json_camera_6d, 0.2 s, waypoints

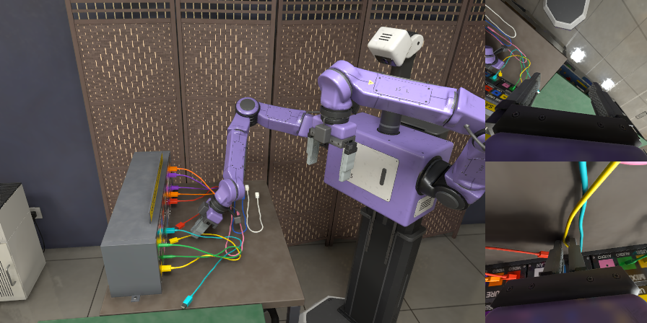R -165 248 1266, -62 74 28, 15 46 -88, 15. L 208 13 882, -2 89 46, 59 38 -71, 94. Camera 821, 1 -89 -46
{"right": {"position": [-0.165, 0.248, 1.266], "rotation": [0.773, 0.497, 0.395, 0.153, 0.457, -0.876], "gripper": 0.015}, "left": {"position": [0.208, 0.013, 0.882], "rotation": [0.806, -0.260, 0.532, 0.592, 0.376, -0.712], "gripper": 0.094}}

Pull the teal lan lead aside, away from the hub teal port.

{"right": {"position": [-0.165, 0.248, 1.266], "rotation": [0.772, 0.494, 0.401, 0.162, 0.457, -0.875], "gripper": 0.000}, "left": {"position": [0.208, 0.013, 0.882], "rotation": [0.802, -0.262, 0.536, 0.597, 0.375, -0.709], "gripper": 0.094}}
